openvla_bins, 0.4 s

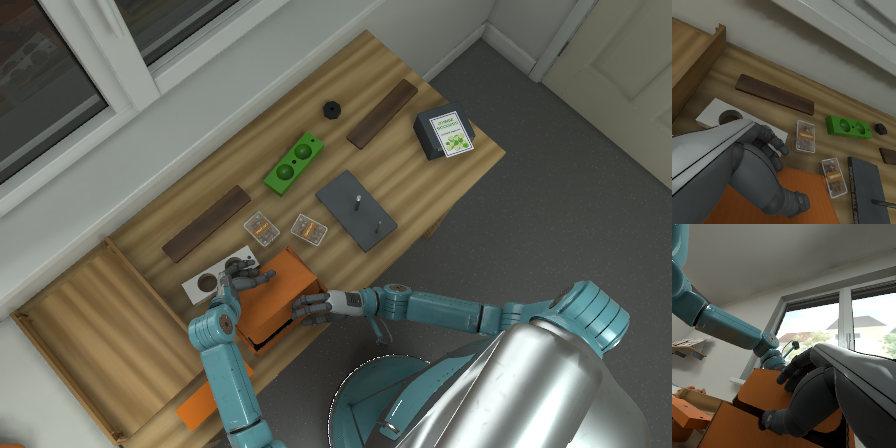R -76 206 1199, -92 34 21, -36 -49 -79, 38, tips 15 19 124, 22 72 125, 4 71 123. L -173 104 1232, 71 -34 61, 69 19 -70, 49, tips 15 -10 125, 21 -83 126, 4 -65 119. Base. Camera 1319, 4 -31 -95

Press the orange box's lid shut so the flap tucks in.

130 134 137 109 146 120 77 128 130 128 128 128 128 127 126 127 129 131 130 152 106 135 159 128 128 128 128 128 128 129 117 130 128 128 128
